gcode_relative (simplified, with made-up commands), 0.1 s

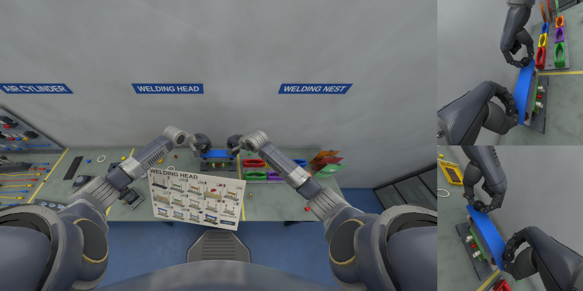R 532 -77 172, 0 0 -100, 88 47 0, 20, tips 14 30 124, 24 65 126, 6 65 125, -9 40 59, -21 39 53. L 530 78 174, 0 1 -100, -68 74 0, 19, tips 17 -30 124, 24 -62 125, 6 -65 124, -9 -41 58, -21 -41 53. Base. Head 0 54. Camera 106 0 821, 58 0 -81, 0 -100 0

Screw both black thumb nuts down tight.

T1 G91 G1 X0.3 Y-0.4 Z-0.3 A-0.1 B0.1 C-9.8 S5.1
T2 G91 G1 X0.4 Y0.0 Z-0.2 A0.1 B0.0 C-9.7 S4.7
T2 M100 (thumb) -1.3 -0.5 0.2
